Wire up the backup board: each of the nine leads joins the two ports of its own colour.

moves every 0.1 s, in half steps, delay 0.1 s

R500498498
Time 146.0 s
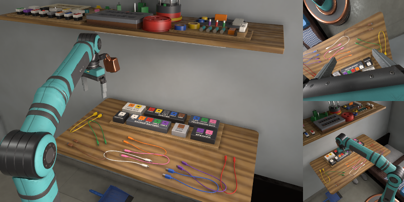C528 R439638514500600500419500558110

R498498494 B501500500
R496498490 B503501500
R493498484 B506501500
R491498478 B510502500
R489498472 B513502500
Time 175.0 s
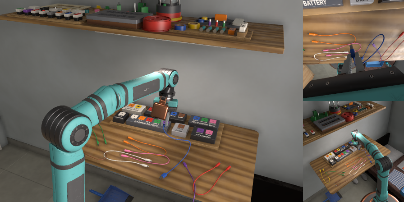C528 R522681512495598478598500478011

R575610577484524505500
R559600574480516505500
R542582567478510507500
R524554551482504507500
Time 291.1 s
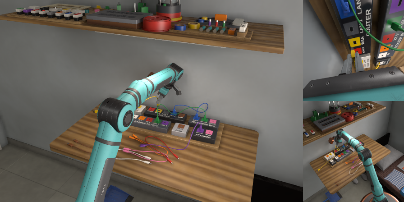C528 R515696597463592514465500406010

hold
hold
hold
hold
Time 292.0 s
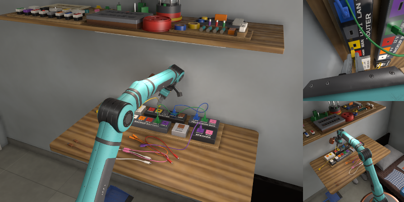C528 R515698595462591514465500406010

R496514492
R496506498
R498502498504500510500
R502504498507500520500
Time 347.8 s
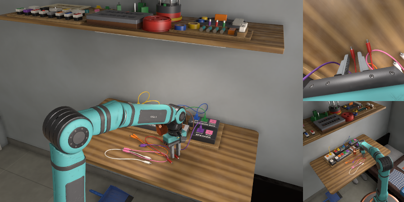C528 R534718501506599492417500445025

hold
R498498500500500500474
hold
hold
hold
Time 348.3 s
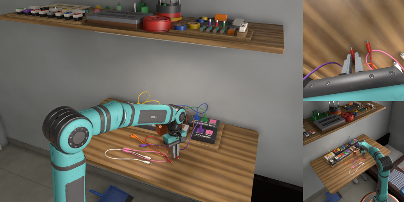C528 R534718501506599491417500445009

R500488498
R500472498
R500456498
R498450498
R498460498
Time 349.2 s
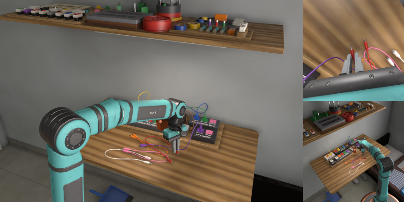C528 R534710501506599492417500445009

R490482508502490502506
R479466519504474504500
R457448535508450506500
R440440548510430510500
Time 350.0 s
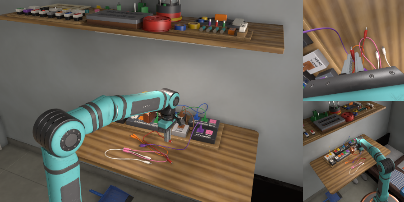C528 R523699511501600500452500412009

R414494569503400522500
R414496569501400522500
R414496569497400522500
R414496569495400520500
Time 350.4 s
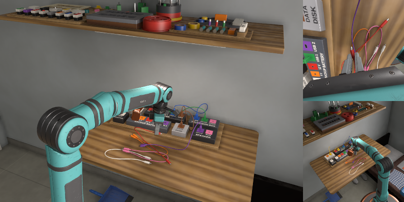C528 R507698524488599498515500401009

R416500571491402520500
R422508571487406520500
R442528570483422521500
R466548565481440521500
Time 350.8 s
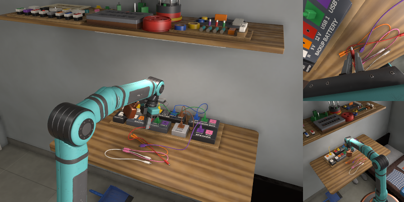C528 R496698534482597486560500420009

R490556550483464519500
R505550536484482515500
R509530518
R506514506
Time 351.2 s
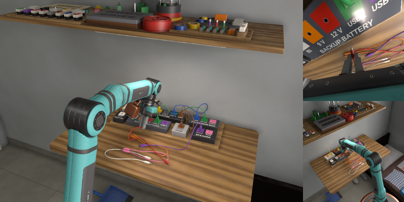C528 R492706544477593471579500439009

hold
hold
R500498498
hold
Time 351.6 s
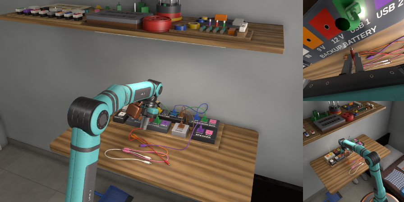C528 R493708545476592469580500440009

R504496502500500500508
R508496510
R515494518
R515492520
R515486518
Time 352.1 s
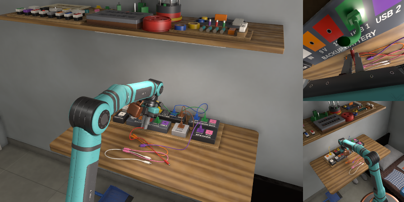C528 R494708547476592469580500440010

R510482514
R513480516502500500508
R515480520
R510480514
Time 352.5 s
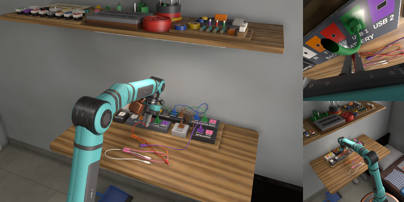C528 R496705549476592469580500440010

R502484502
R496476492
R494462490
R496458492
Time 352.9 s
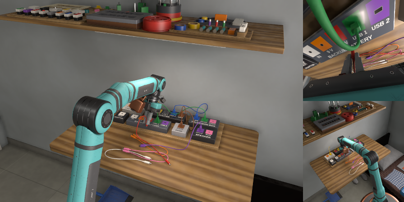C528 R496702550476592469580500440010

hold
hold
hold
hold
R500482504502512498490
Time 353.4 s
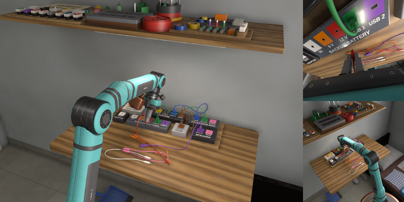C528 R496698550476592469580500440010

R500466512504528496500
R501440530508552492500
R502424548510570490500
R507426576506582494500
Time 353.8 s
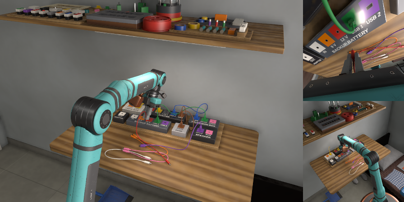C528 R496693553474593476568500427009

R514440602502584500500
R520468627498580508500
R523490641496574514500
R523506643499568518500
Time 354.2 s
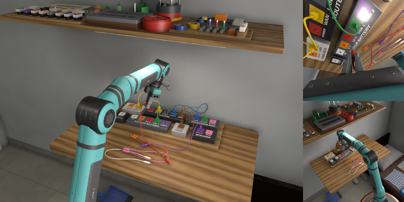C528 R499684570467594490527499404009

R523520635501560518500
R520540611502546514500
R515558586502530510500
R510564558502516506500
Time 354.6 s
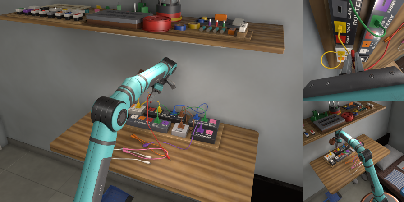C528 R502687589457590501497499400009

R505558536
R503538516
R500518506
hold
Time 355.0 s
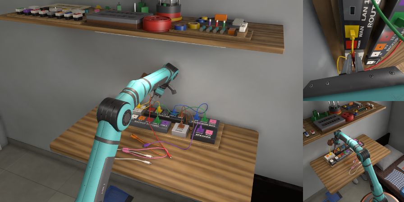C528 R503697597455589504490500400009

hold
R500498498
R500502498
R500512496
R500518496500500498500
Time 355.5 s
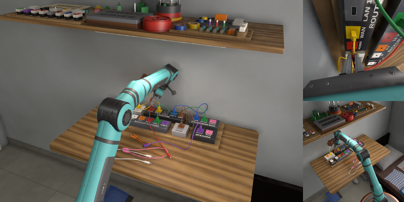C528 R503698598455589504490500400009

R500520496
R498518498
R498520498
R498524498
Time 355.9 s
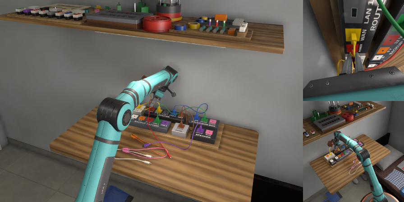C528 R503701597456590504490500400009

R496530498500500498500
R496534498
hold
R496518498
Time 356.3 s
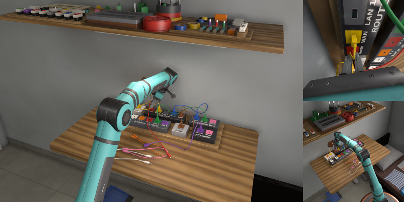C528 R503703597457590505490501400009

R500504498498500502500
R500496498
R500494498
hold
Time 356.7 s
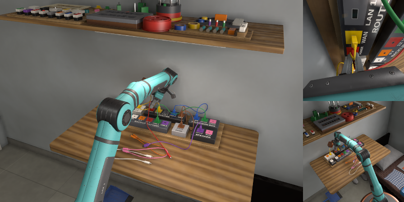C528 R503703598456590504490500400009

R500494498
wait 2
R500494498502500500510
R500494498502500500509
hold
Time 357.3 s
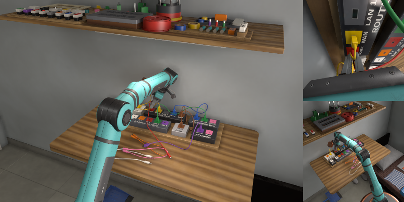C528 R503703598456590504490500400019

hold
R504490496
R510470496
R516440493500500498500
R522404495498500490500
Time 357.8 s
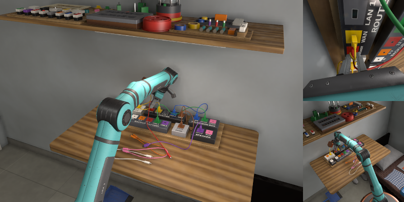C528 R504701597456590505490500400018

R524376495497500482500
R526356495497500474500
R524354489497506472503
R521368475495522472500
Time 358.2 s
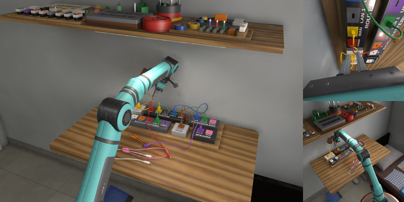C528 R508681597465594503490500400018

R517394457495542474500
R510428438495562478500
R505456424495578482500
R501478414494590486500
